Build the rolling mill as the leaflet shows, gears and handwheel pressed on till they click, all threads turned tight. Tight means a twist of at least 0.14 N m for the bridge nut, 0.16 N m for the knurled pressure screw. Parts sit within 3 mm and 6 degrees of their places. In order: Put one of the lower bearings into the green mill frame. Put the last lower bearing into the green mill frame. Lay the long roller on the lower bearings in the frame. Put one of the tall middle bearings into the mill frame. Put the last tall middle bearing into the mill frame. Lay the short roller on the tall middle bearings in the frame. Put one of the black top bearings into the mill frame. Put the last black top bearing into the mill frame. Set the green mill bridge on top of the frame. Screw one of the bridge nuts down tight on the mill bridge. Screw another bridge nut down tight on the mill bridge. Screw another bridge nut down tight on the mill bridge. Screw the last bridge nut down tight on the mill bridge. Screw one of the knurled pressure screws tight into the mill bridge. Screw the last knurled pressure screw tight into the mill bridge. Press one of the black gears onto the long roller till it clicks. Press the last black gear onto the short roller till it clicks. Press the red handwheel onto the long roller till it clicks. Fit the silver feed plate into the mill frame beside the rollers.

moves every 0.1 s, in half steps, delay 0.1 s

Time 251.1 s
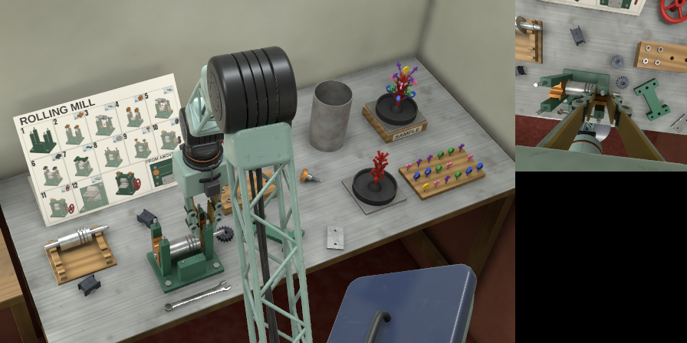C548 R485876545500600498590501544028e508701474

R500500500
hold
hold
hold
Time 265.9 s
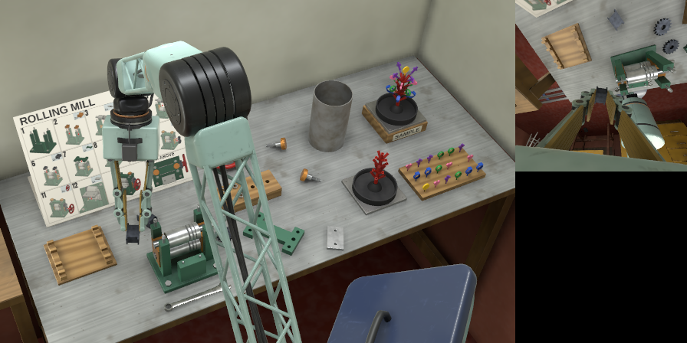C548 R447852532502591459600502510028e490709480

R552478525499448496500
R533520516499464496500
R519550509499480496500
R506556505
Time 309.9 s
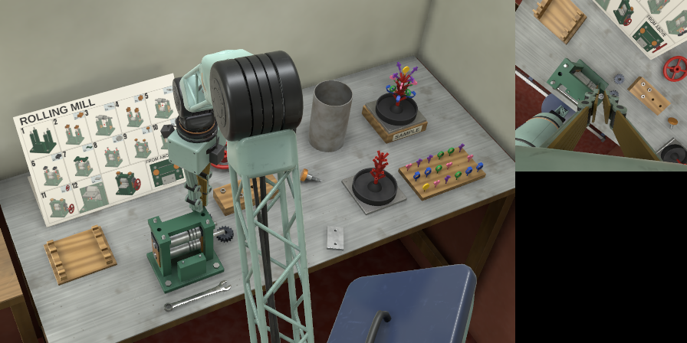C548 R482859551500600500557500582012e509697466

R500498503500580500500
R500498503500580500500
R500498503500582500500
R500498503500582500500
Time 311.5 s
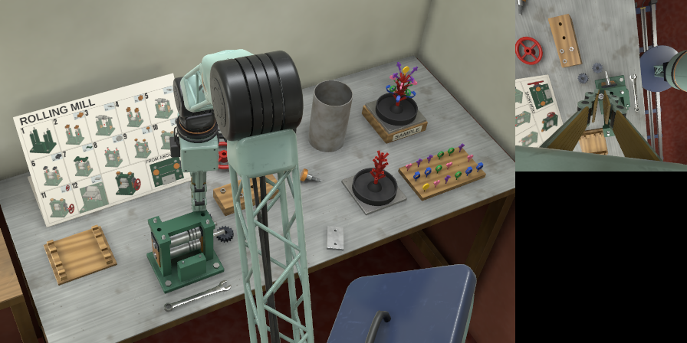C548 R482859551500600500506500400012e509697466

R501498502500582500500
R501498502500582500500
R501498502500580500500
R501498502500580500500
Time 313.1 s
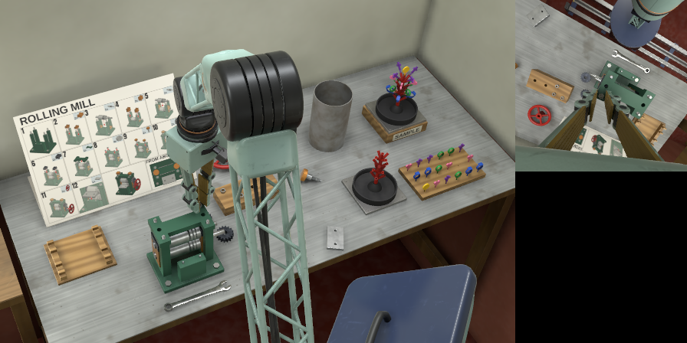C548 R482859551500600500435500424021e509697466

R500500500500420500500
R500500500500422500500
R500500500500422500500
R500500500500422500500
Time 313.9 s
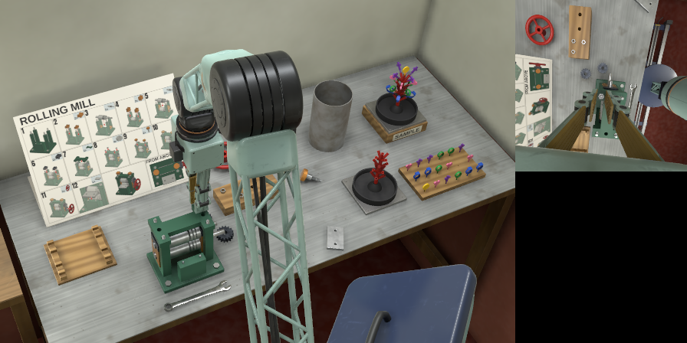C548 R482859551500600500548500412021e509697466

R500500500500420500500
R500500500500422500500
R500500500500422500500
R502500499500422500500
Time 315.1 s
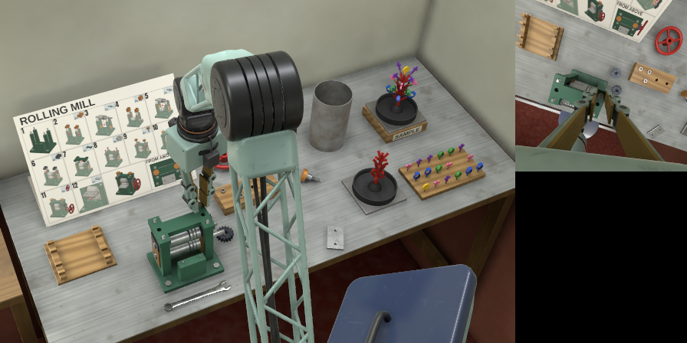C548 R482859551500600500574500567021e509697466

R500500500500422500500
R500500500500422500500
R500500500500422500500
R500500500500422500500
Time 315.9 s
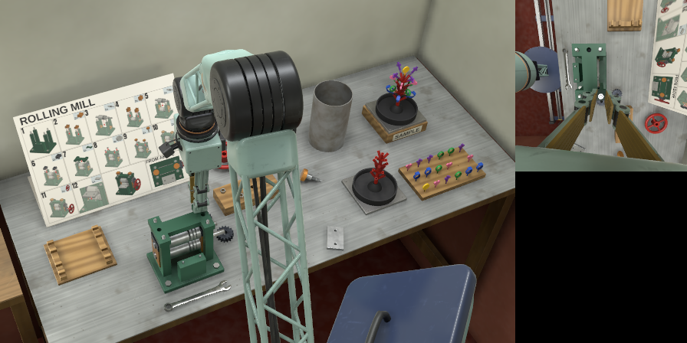C548 R482859551500600500464500593021e509697466

R500500500500420500500
R502500499500422500500
R500500500500438500500
R498500501500468500500
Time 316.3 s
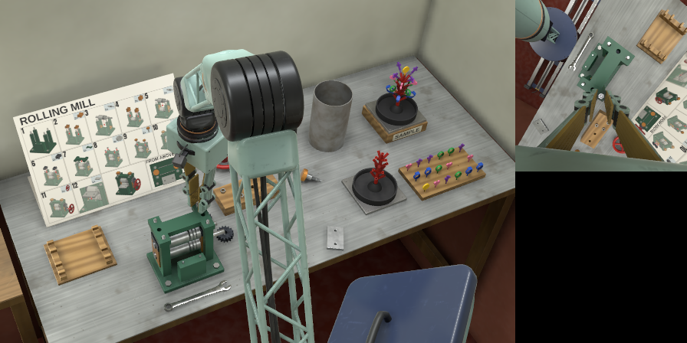C548 R482859551500600500418500557021e509697466

hold
hold
R500500500500502500486
hold
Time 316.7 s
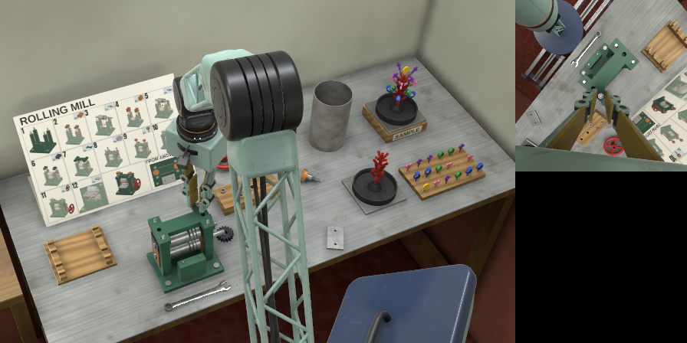C548 R482859551500600500413500550021e509697466

hold
hold
hold
hold
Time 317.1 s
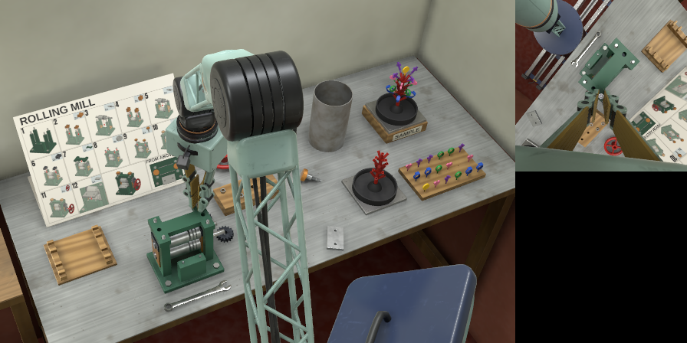C548 R482859551500600500414500550012e509697466

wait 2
R500500500500534500500
R500500500500568500500
R500500500500580500500
R498500501500580500500
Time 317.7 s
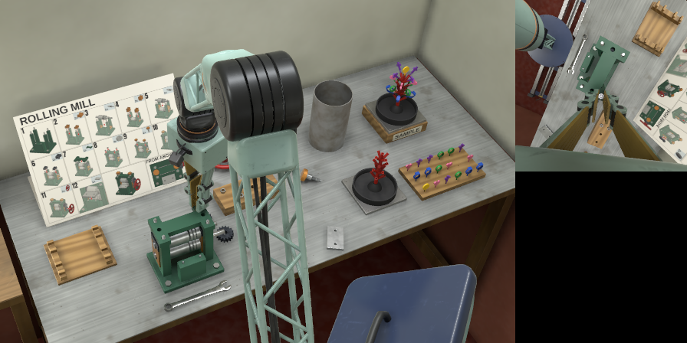C548 R482859551500600500435500576012e509697466

R498500501500580500500
R498500501500580500500
R498500501500580500500
R498500501500582500500
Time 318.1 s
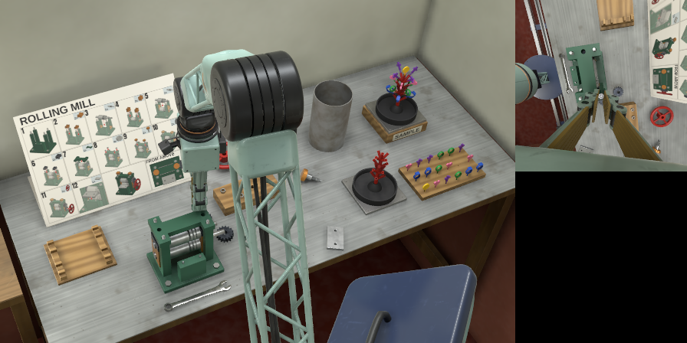C548 R482859551500600500491500600012e509697466

R498500501500582500500
R500500503500580500500
R500500503500580500500
R500500503500580500500
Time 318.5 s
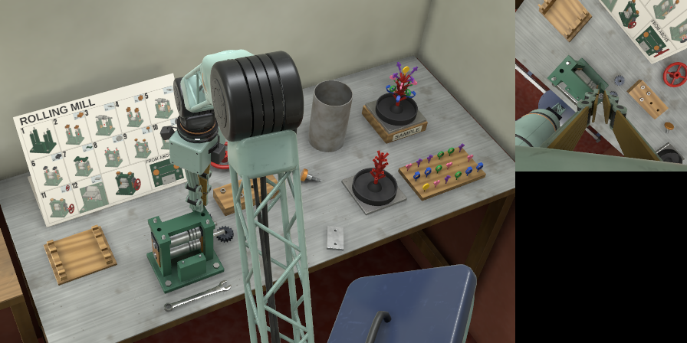C548 R482859551500600500551500586012e509697466

R498500501500580500500
R498500501500580500500
R500500503500580500500
R500500503500582500500
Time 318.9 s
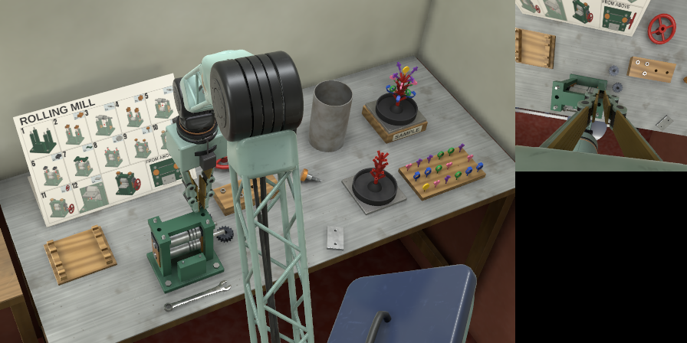C548 R482859551500600500591500541012e509697466

R500500503500580500500
R500500503500580500500
R500500503500580500500
R500500503500580500500
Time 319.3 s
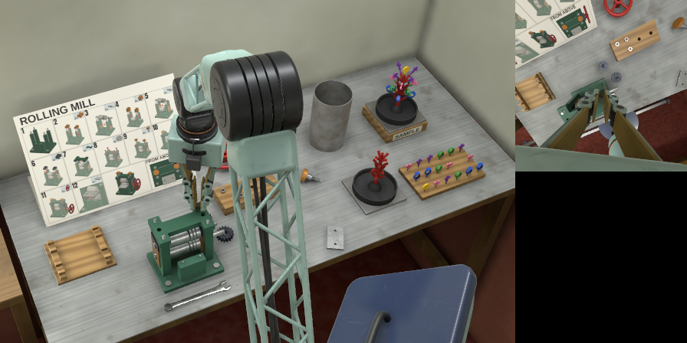C548 R482859551500600500598500480012e509697466

R501498502500580500500
R501498502500580500500
R501498502500582500500
R501498502500582500500
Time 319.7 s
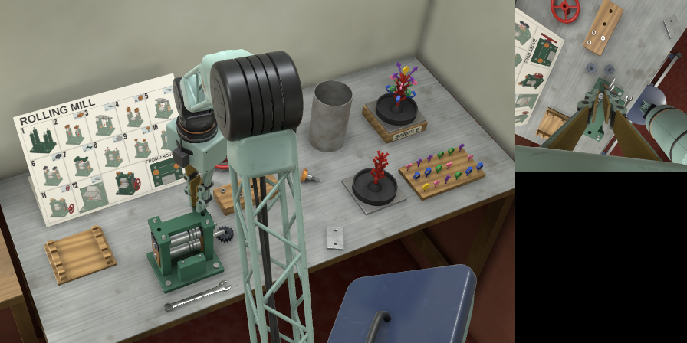C548 R482859551500600500568500427012e509697466

R501498502502580499500
R501498502500580500500
R501498502500580500500
R501498502500580500500
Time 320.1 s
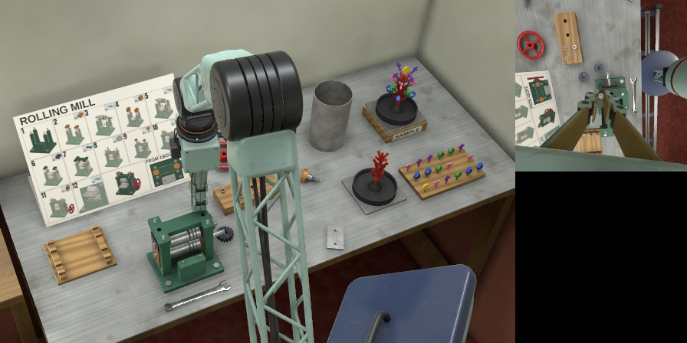C548 R482859551500600499513500401012e509697466

R501498502502580499500
R501498502502580499500
R501498502500580500500
R501498502500580500500
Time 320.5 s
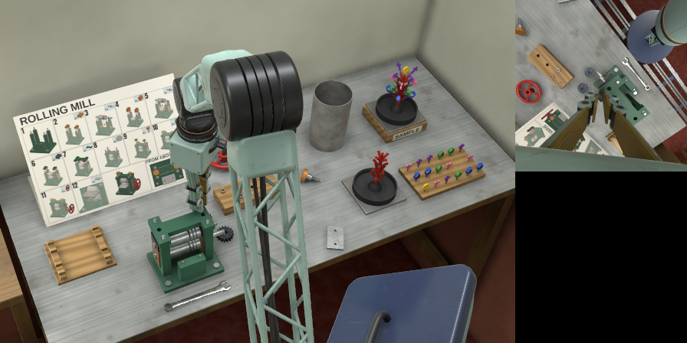C548 R482859551500600500454500411012e509697466

R501498502500582500500
R501498502500570500510
R501498502500540500509
hold
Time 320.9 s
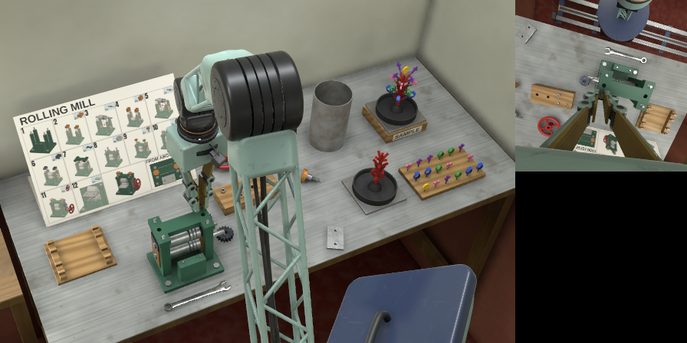C548 R482859551499600500414499449012e509697466

R500498500
R499500498500494500500
R500502500500480500500
R500502500500462500500
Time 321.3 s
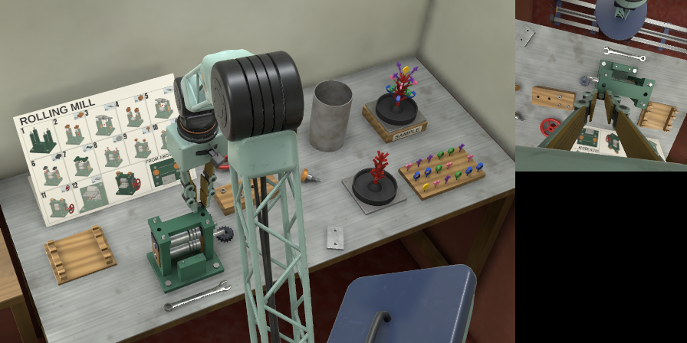C548 R482859551499600500415500448021e510697466

R500502500500442500500
R500500500500428500500
R500500500500422500500
R500500500500422500500
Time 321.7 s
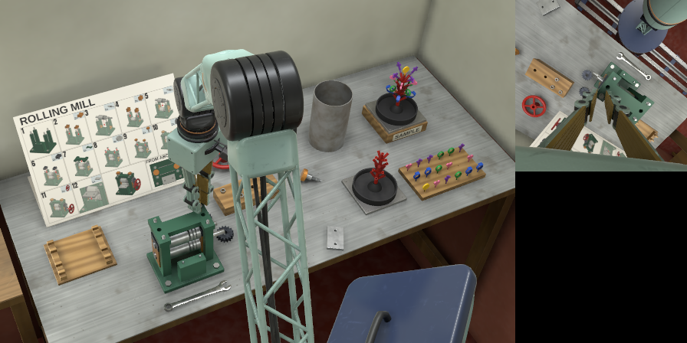C548 R482859551500600500448500415021e509697466

R500500500502422499500
R500500500500422500500
R499500498500422500500
R500500500500422500500
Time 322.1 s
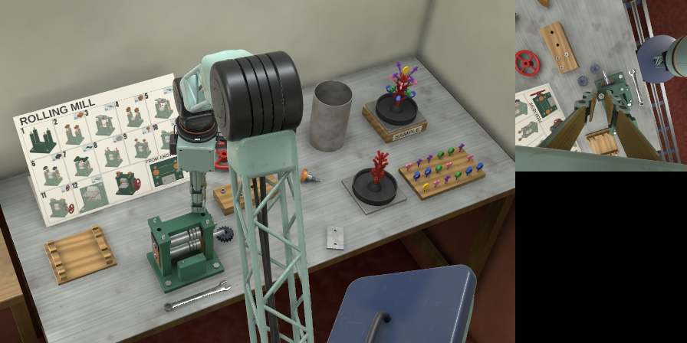C548 R482859551500600500505500400021e509697466

R500500500500422500500
R501500502500422500500
R500500500500420500500
R500500500500422500500
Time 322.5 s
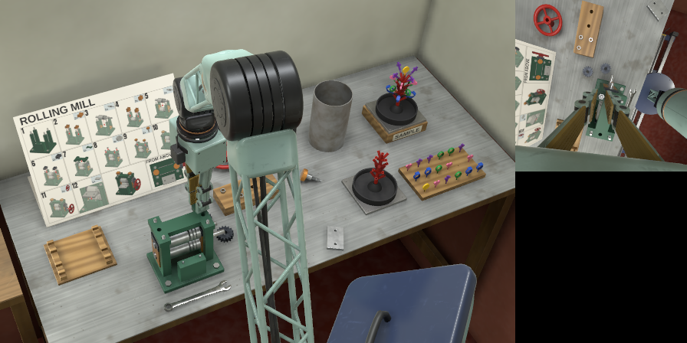C548 R482859551500600500561500421021e509697466

R500500500500422500500
R500500500500422500500
R500500500500422500500
R500500500500422500500
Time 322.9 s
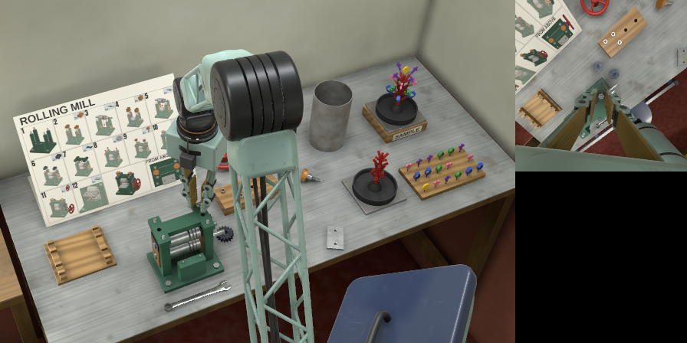C548 R482859551500600500595500469021e509697466

R500500500500422500500
R500500500500422500500
R500500500500422500500
R500500500500422500500
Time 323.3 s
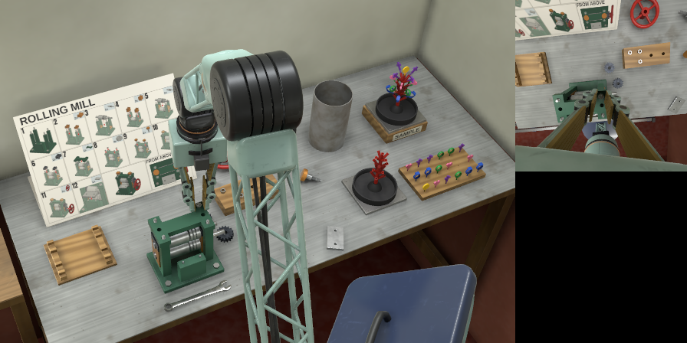C548 R482859551500600500596500529021e509697466

R500500500500422500500
R500500500500422500500
R500500500500422500500
R500500500500422500500
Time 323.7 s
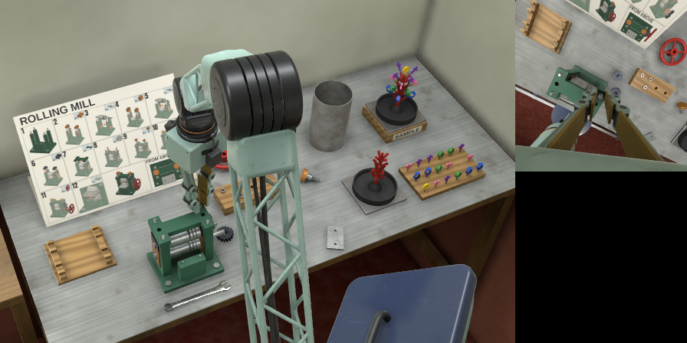C548 R482859551500600500563500578021e509697466

R500500500500422500500
R500500500500422500500
R500500500501422502500
R500500500501422502500
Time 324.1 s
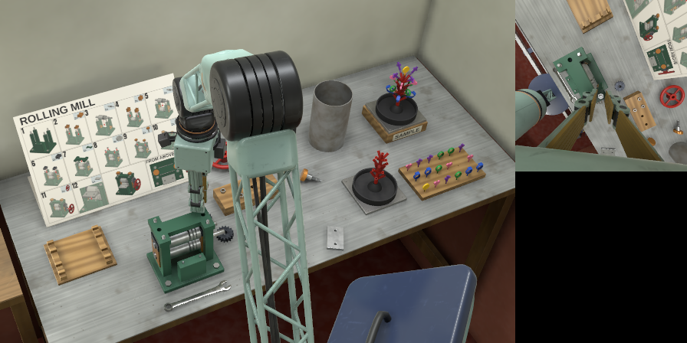C548 R482859551500600500508500600021e509697466

R502498499500422500500
R500500500500422500500
R500502500500422500500
R500500500500422500500
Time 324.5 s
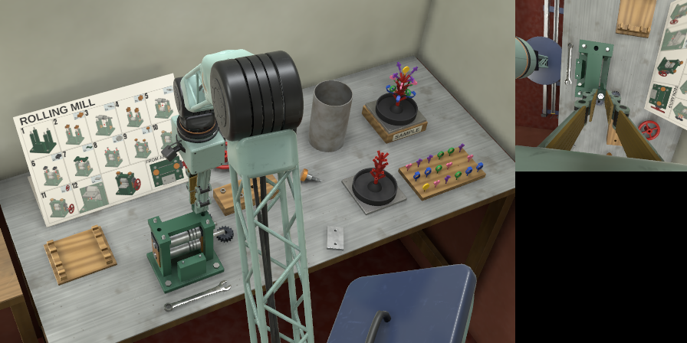C548 R482859551500600500450500587021e509697466

R500500500500422500500
R500500500500436500500
R500500500500468500500
hold
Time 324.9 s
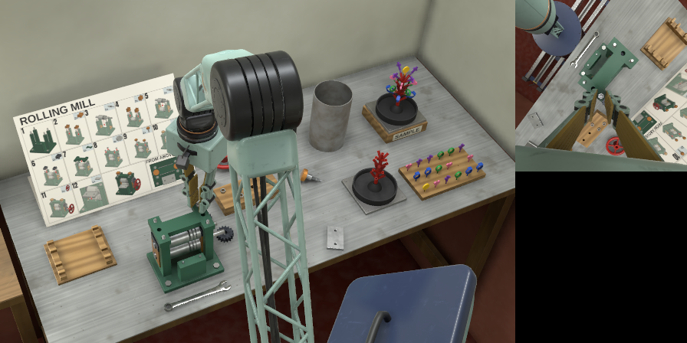C548 R482859551500600500414500551021e509697466

hold
R500500500500500500486
hold
hold
hold
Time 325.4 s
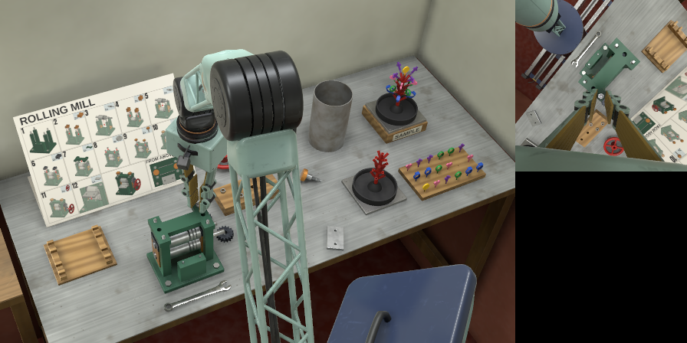C548 R482859551500600500413500550017e509697466

hold
hold
hold
hold
R500500500500534500500
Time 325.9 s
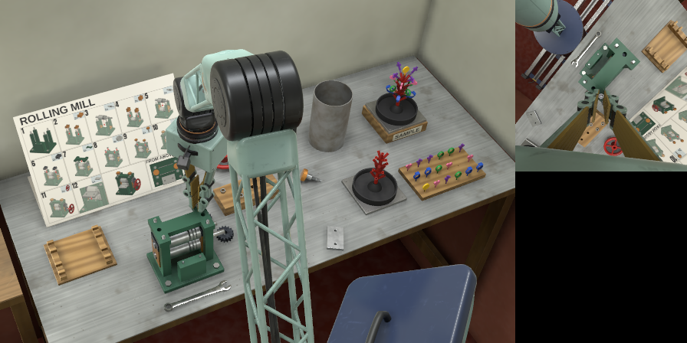C548 R482859551500600500413500550012e509697466

R500500500500568500500
R500500500500580500500
R498500501500578500500
R498500501500578500500
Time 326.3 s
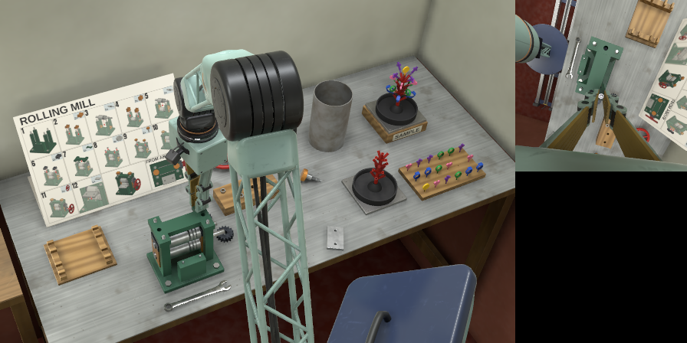C548 R482859551500600500447500585012e509697466

R498500501500578500500
R498500501500578500500
R498500501500578500500
R498500501500580500500
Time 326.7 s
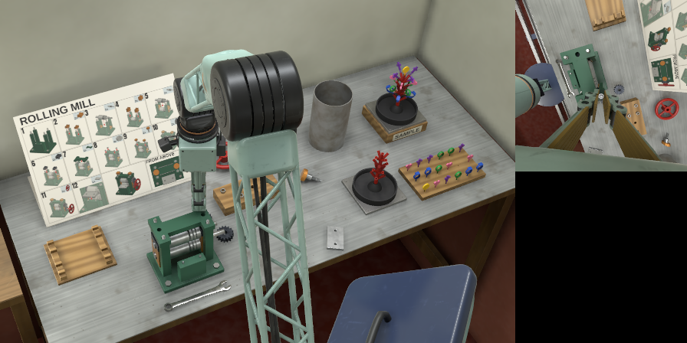C548 R482859551500600500504500600012e509697466

R498500501500578500500
R498500501500578500500
R500500503500578500500
R500500503500578500500
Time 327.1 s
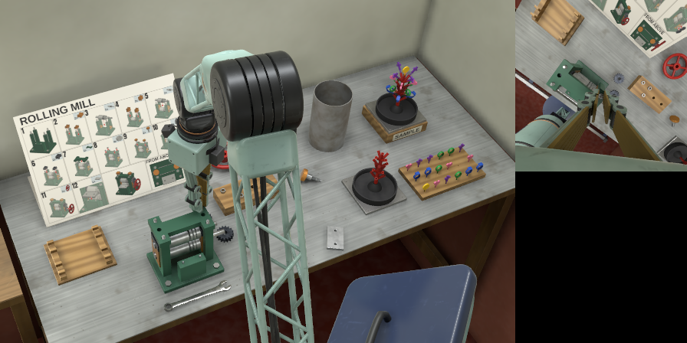C548 R482859551500600500560500580012e509697466

R500500503500578500500
R500500503500580500500
R500500503500580500500
R500500503500578500500
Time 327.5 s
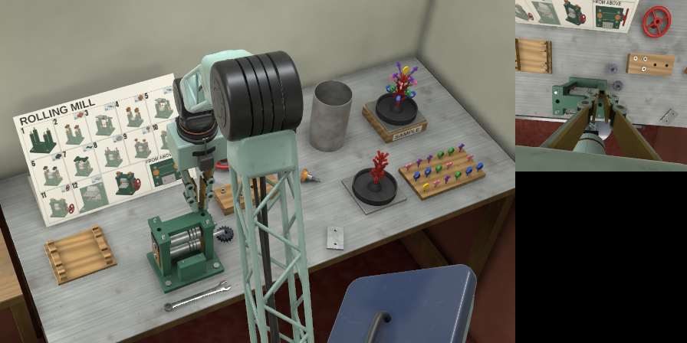C548 R482859551500600500595500532012e509697466

R500500503500578500500
R500498503500578500500
R500498503500578500500
R500498503500578500500
